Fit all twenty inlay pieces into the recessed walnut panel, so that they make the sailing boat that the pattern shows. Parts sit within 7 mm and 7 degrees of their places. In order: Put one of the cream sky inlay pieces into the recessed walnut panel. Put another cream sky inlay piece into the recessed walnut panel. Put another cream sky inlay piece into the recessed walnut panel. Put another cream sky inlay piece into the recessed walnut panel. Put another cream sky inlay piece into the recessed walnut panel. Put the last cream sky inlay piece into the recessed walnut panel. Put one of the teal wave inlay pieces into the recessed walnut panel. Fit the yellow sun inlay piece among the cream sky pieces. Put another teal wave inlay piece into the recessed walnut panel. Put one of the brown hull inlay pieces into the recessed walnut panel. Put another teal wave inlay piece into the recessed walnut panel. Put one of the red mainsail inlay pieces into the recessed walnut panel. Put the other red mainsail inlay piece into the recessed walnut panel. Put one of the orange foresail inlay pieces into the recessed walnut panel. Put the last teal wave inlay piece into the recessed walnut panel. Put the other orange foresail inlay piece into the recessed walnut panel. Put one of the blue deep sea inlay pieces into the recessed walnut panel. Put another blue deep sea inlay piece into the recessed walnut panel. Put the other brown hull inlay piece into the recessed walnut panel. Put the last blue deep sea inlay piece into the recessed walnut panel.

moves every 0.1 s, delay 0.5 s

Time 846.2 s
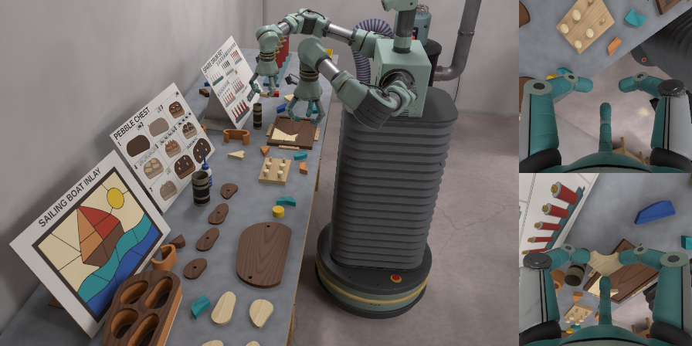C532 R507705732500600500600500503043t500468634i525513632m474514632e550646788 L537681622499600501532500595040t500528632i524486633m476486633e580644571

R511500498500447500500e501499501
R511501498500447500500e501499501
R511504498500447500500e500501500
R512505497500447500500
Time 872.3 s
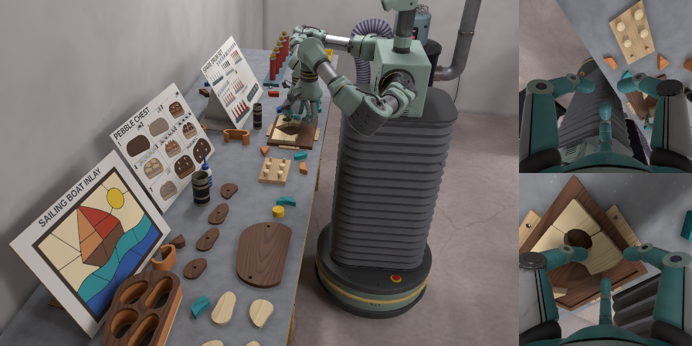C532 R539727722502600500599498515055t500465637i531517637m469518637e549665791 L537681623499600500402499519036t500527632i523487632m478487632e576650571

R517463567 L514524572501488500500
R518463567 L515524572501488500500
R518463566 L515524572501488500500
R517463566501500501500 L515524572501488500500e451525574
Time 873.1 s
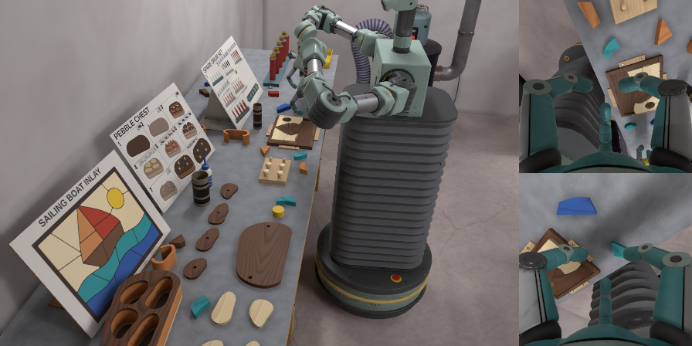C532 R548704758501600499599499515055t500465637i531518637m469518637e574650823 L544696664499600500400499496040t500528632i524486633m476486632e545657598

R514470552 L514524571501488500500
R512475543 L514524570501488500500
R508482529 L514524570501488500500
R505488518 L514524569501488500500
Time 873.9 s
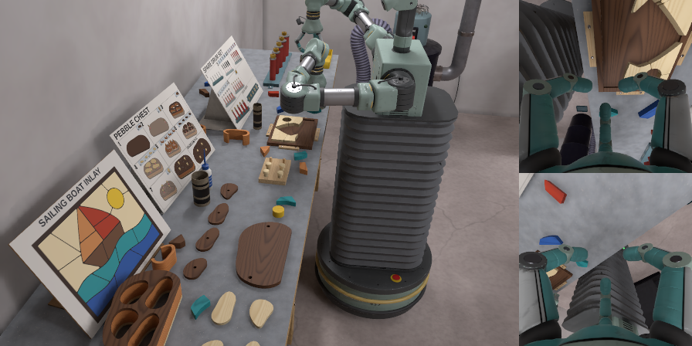C532 R558682799500600499599500515055t500465637i531518637m469518637e610645842 L554714717500600500406500466040t500528632i524486633m476486632e529673655

L506514529501495500500e509501524
L504508518501497500500e506497516
L502504508
hold
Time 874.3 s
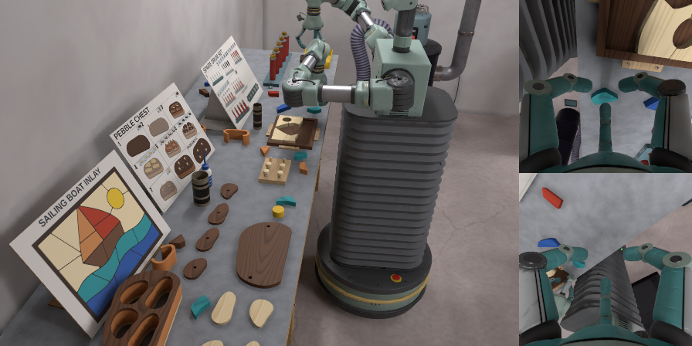C532 R558681802500600499599500515055t500465637i531518637m469518637e611645842 L559723743500600499412500453040t500528632i524486633m476486632e534679678

hold
hold
hold
hold
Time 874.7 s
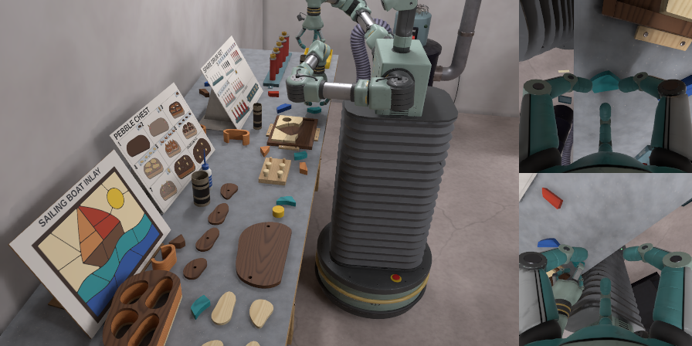C532 R558681802500600500599500515055t500465637i531518637m469518637e611644842 L560727750500600500414500449040t500528632i524486633m476486632e537679685

L501498498
R501498498 L500498497
hold
hold
L501499499
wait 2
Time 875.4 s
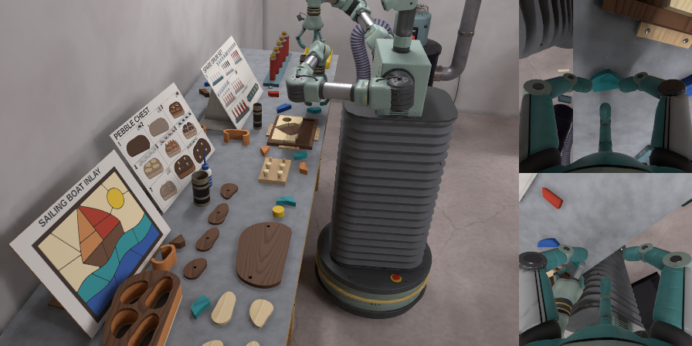C532 R558681802500600500599500515055t500465637i531518637m469518637e611645842 L560727750500600500414500449040t500528632i524486633m476486632e537679685

L501502499
L502504499
L502508499
L502510499
L501511499
L501511499
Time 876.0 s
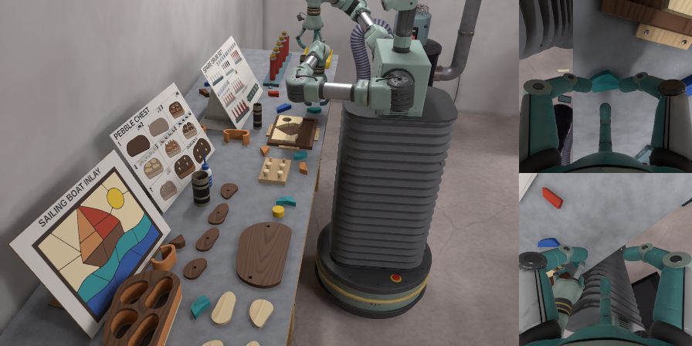C532 R558681802500600500599500515055t500465637i531518637m469518637e611644842 L560727750500600500414500449040t500528632i524486633m476486632e537679684

L501508499
L501505499
L500502498
hold
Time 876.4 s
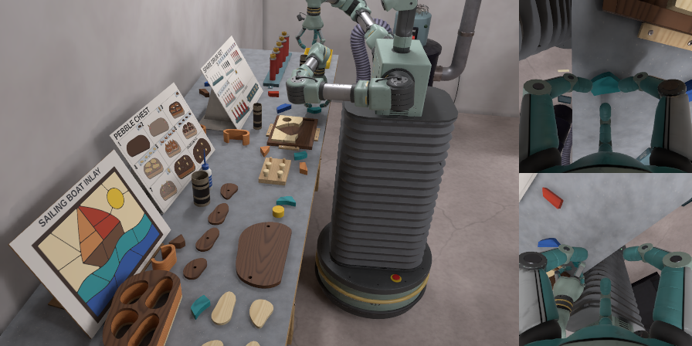C532 R558681802500600500599500515055t500465637i531518637m469518637e611644842 L560730750500600500414500449040t500528632i524486633m476486632e537681684

hold
L501499499
hold
Lt500495500i497502500m503502500
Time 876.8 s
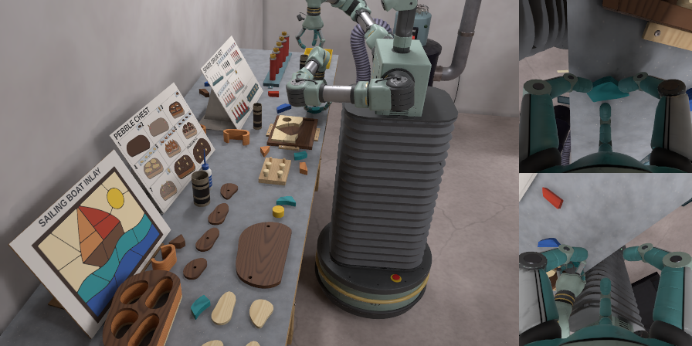C532 R558681802500600500599500515055t500465637i531518637m469518637e611644842 L560733750500600500414500449040t500528632i524486633m476486632e537683684

Lt500494500i496503500m504503500
Li496503500
Lt500497500i496503500m504502500
Lt500502500i498501500m501500500
Lt500500499i497501498m503501498
L501497499
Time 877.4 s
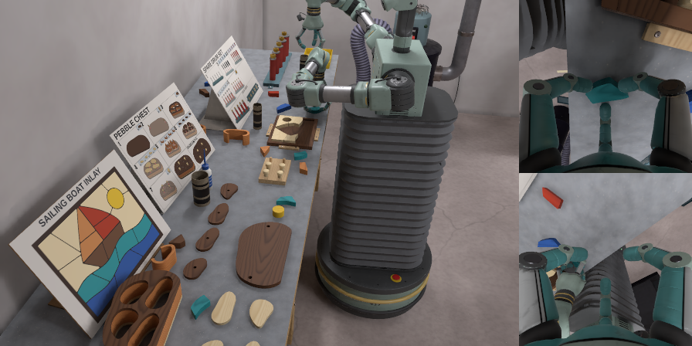C532 R558681802500600500599500515055t500465637i531518637m469518637e611644842 L560734750500600500414500449036t500525632i523486633m477487632e537684684

L501491499i497501498
L500481497500501500500
L495468490500509500500
L488460481500518500500
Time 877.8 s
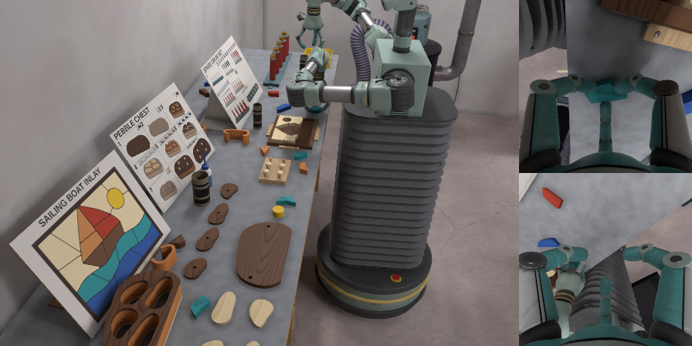C532 R558681802500600500599500515055t500465637i531518637m469518637e611644842 L560734750500600500414500449031t500524632i521489633m479488633e537683684

L479467468500531500500
L474479458500541500500
L473491452500547500500
L474496450500549500500e490485448
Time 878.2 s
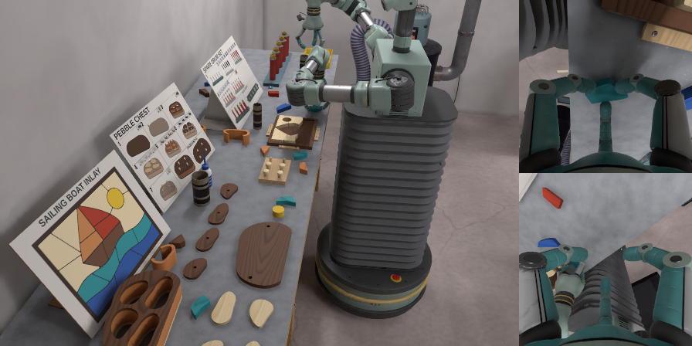C532 R558681802500600500599500515055t500465637i531518637m469518637e611644842 L560730749500600500413500450031t500524632i521489633m479488632e536679683

L477499449499549500500e493486447
L479499448499549500500e496486446
R501498499 L482498447500549500500e499485443
L484498445500550500500e502487441
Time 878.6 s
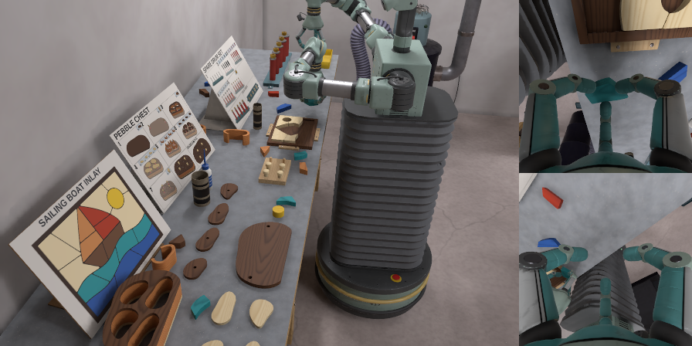C532 R558681802500600500599500515055t500465637i531518637m469518637e611644842 L552720738500600500401500488031t500524632i521489633m479488632e531668669

L487499444500550500500
L489500444499549500500
L493503445499548500500
L495506448499545500500
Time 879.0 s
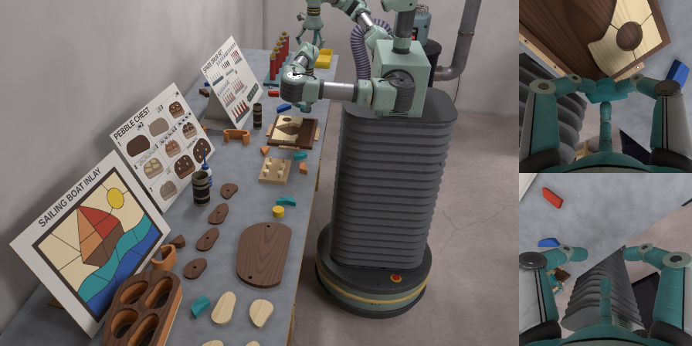C532 R558681802500600500599500515055t500465637i531518637m469518637e611644842 L543719717500600500416500554031t500523632i521489633m479488632e529663648

L498510455500539500500
L499514464500531500500
L500512474500522500500
L500508483500514500500
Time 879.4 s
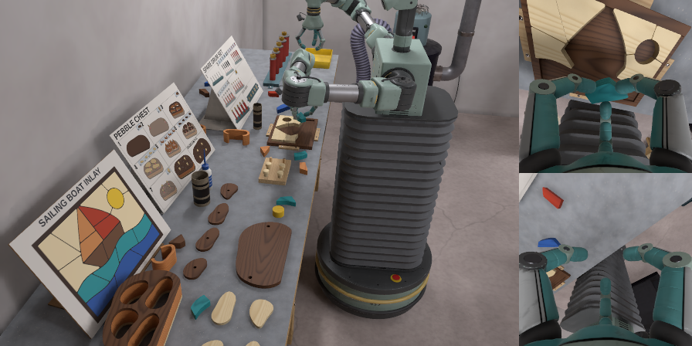C532 R558681801501600500599500515055t500465637i531518637m469518637e611644842 L538720700500600500455500590031t500523632i521489633m479488632e532658628

L501503491
L501501496
hold
L501499499500500500500i497500499
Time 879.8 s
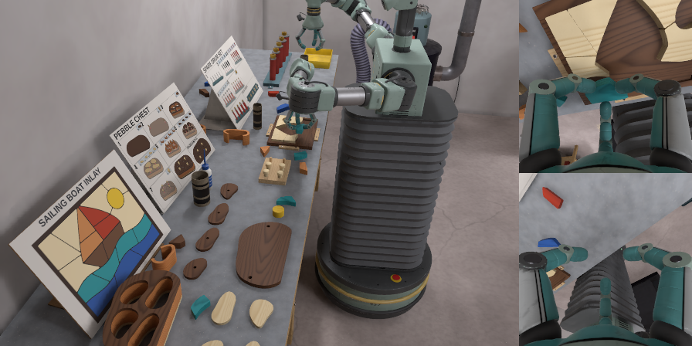C532 R558681801500600500599500515055t500465637i531518637m469518637e611644842 L537724685500600500500500600031t500523632i521489633m479488632e537658614

hold
L501499500
L502500500
L502502500500499499500
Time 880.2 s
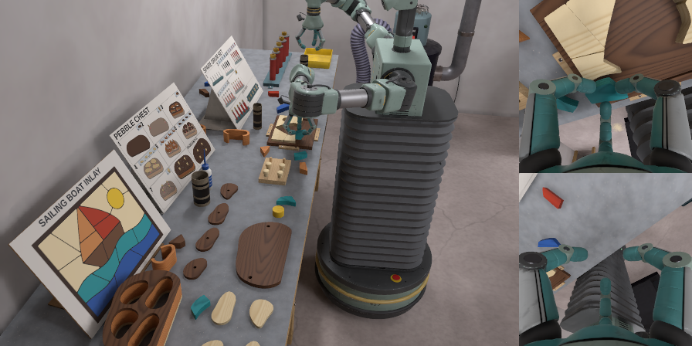C532 R558681802500600500599500515055t500465637i531518637m469518637e611644842 L537726682500600500509500600031t500523632i521489633m479488632e537658612

L502503500
L502504500501499499500
L502505500
L501507499
L501508499
L501508498m503501499
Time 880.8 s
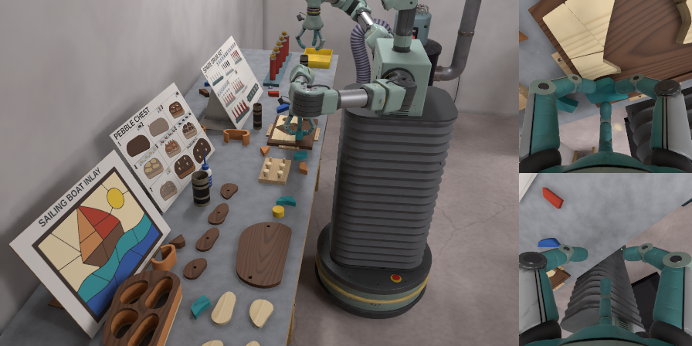C532 R558681802500600500599500515055t500465637i531518637m469518637e611644842 L538726682501600500508500600031t500523632i521489633m479488632e537659612

L500506498
L498503498
hold
hold
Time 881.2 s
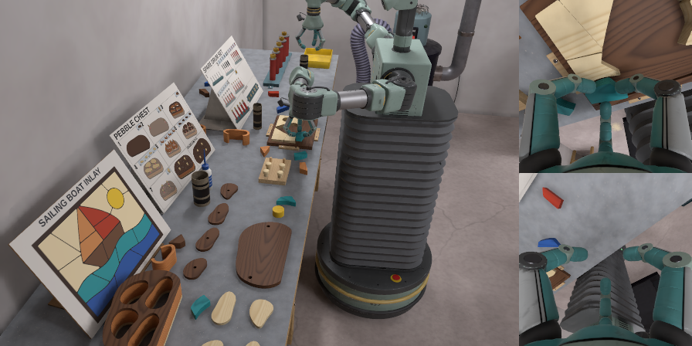C532 R558681802500600500599500515055t500465637i531518637m469518637e611644842 L538729682501600501508499600031t500523632i521489633m479488632e537661612

hold
hold
hold
Li499500500m501501500
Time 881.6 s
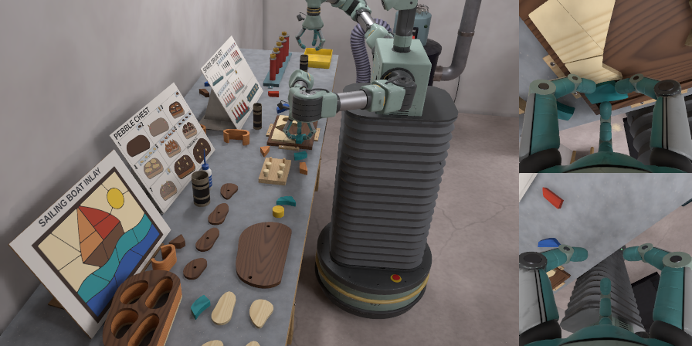C532 R558681802500600500599500515055t500465637i531518637m469518637e611644842 L537731682501600501508499600031t500523632i521489633m479488632e537662612

Li499500500m501500500
Lt500502500i501499500m499499500
Lt500503500i503498500m497498500
Lt500503500
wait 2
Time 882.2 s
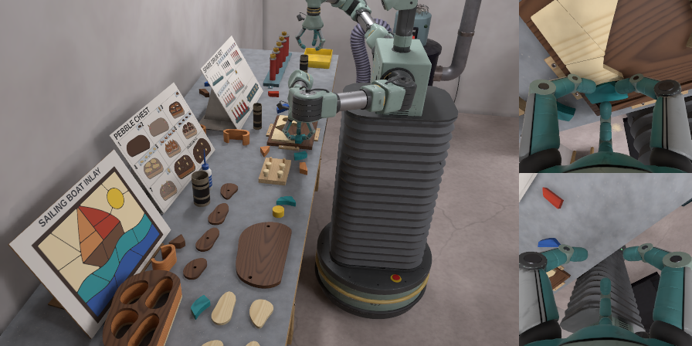C532 R558681802500600500599500515055t500465637i531518637m469518637e611644842 L537731682501600501508499600031t500523632i521489633m479488633e537662612

Lt500501501
L501498499
L501496499
L501493499
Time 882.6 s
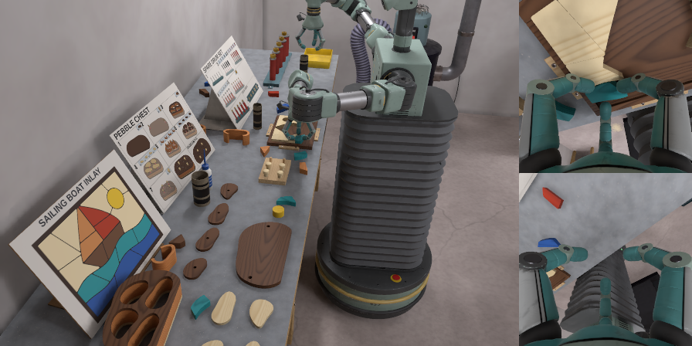C532 R558681802500600500599500515055t500465637i531518637m469518637e611644842 L537731682501600501508499600038t500526632i523487633m476486633e537662612

L501491499
L501491499
hold
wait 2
L500493495
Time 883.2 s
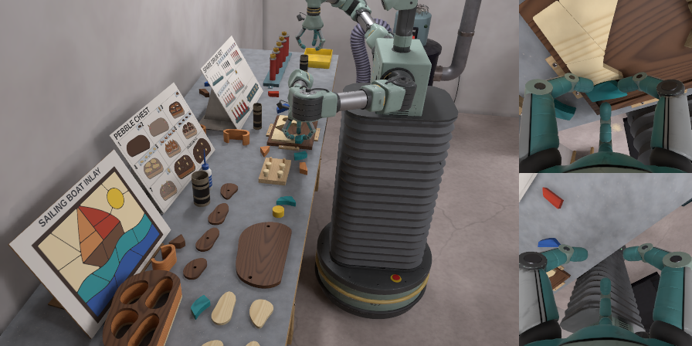C532 R558681802500600500599500515055t500465637i531518637m469518637e611644842 L537730682501600501508499600039t500527633i523487633m476486633e537661612

L499487487
L495484471
L492486454500499500500
L489490439
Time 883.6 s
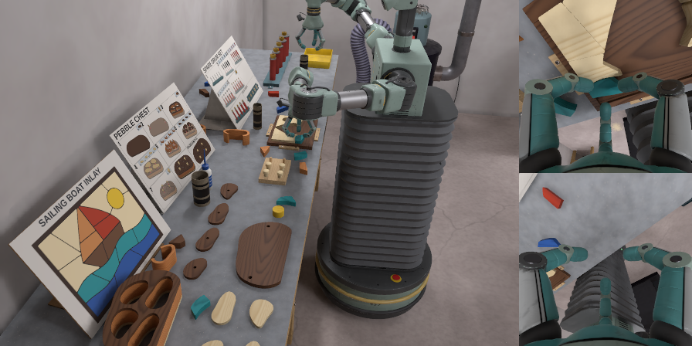C532 R558681802500600500599500515055t500465637i531518637m469518637e611644842 L537728682501600501508499600039t500527633i523487633m476486633e537660612

L487493431
L486495427499499500500
L486496427
L486498427499499501500
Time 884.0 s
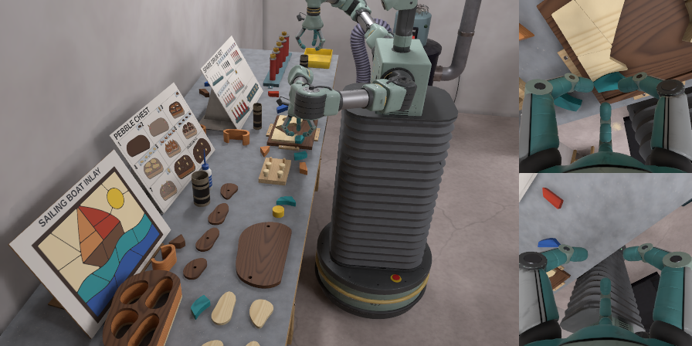C532 R558681802500600500599500515055t500465637i531518637m469518637e611644842 L535723673501600501508499600039t500528633i523487633m476486633e542657603

L486498427
L486499427499499501500
L486498427
L486499427499499500500
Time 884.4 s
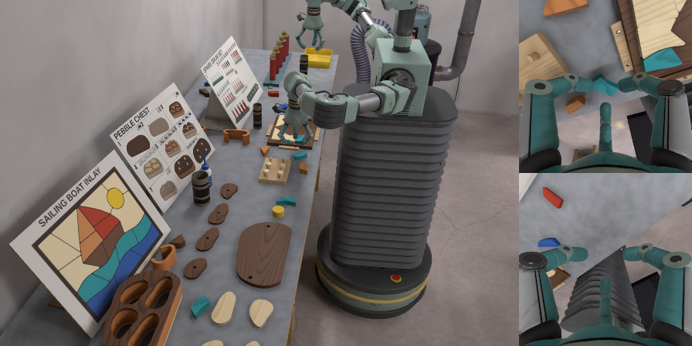C532 R558681801500600500599500515055t500465637i531518637m469518637e611644842 L530722648501600501506499600039t500527633i523487633m476486633e558657583

L486499427499499500500
L486500427
L486500428499499501500
L486501430499499501500
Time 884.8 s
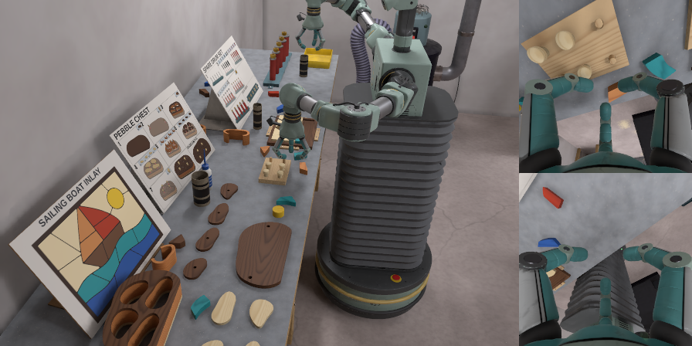C532 R558681801500600500599500515055t500465637i531518637m469518637e611644842 L525722625500600501505499600039t500527633i523487633m476486633e573659571

L487503433
L489505442499499500500
L492507454
L494507469
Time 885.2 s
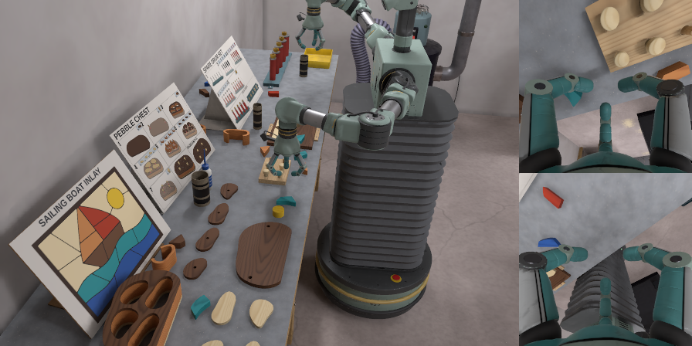C532 R558681801500600500599500515055t500465637i531518637m469518637e611644842 L520722598501600501504499600039t500527633i523487633m476486633e583661566

L497506481
L499503491
hold
hold
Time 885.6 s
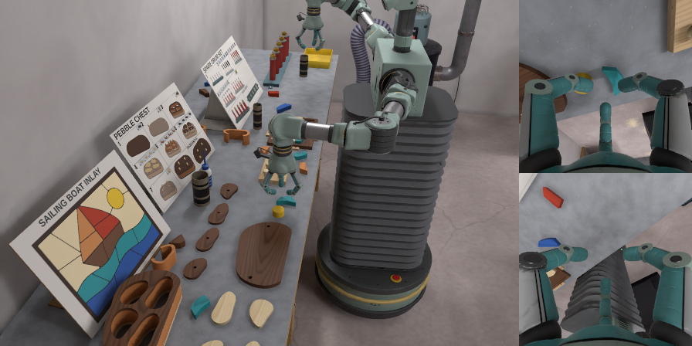C532 R558681801500600500599500515055t500465637i531518637m469518637e611644842 L514724573501600501503499600039t500527633i523487633m476486633e584663565

hold
hold
L501498501
L501498503
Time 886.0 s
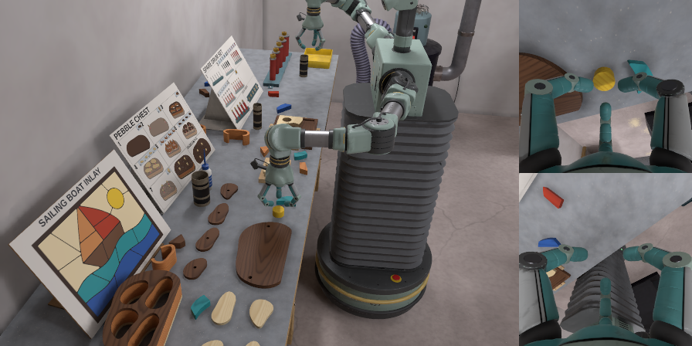C532 R558681801500600500599500515055t500465637i531518637m469518637e611644842 L513726568500600500503500600039t500527633i523487633m476486633e584663565

hold
hold
L500498501
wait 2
L502501500
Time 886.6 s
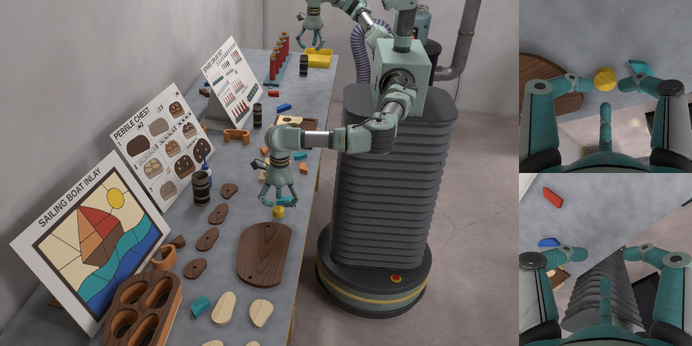C532 R558681801500600500599500515055t500465637i531518637m469518637e611644842 L513726568500600500503500600039t500527633i523487633m476486633e584663565

L502504499
L502508499
L501510499500499500500
L501511499
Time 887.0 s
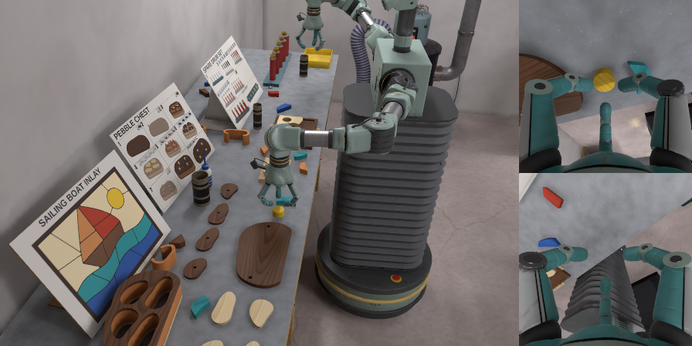C532 R558681801500600500599500515055t500465637i531518637m469518637e611644842 L513726569500600500503500600039t500527633i523487633m476486633e583663565

L501510500
L501508500
L501505501
hold
